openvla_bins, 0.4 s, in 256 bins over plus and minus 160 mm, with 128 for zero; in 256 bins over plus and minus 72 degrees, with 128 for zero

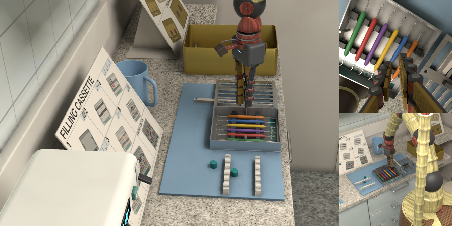R 212 -39 1561, 4 85 52, -42 -46 78, 12. Camera 884, -4 -85 -52

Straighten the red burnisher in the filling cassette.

126 134 116 126 82 100 23
